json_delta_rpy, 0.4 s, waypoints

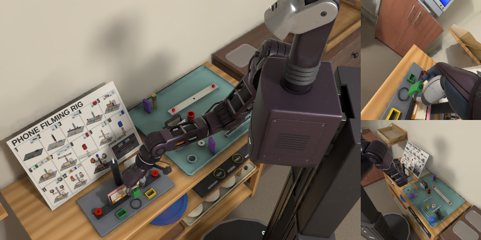R 456 -1 107, 1 0 -100, 75 66 1, 11, tips 12 23 104, 14 56 105, 5 38 53, -9 35 47, -18 35 43. Base. Camera 218 584 1184, 9 -65 -76, -99 -13 -1

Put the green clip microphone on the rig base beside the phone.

{"arm": {"position": {"x": 47.2, "y": 49.7, "z": -31.6}, "rotation": {"roll": 0.1, "pitch": -0.5, "yaw": 4.6}, "grip": 0.00, "thumb": {"thumb_x": 3.0, "thumb_y": 17.0, "thumb_z": -5.0}, "index": {"index_x": 1.5, "index_y": -15.8, "index_z": -5.1}, "middle": {"middle_x": 0.0, "middle_y": 0.0, "middle_z": -0.1}, "ring": {"ring_x": -0.2, "ring_y": 0.2, "ring_z": -0.2}, "little": {"little_x": 0.4, "little_y": -0.7, "little_z": 0.0}}}
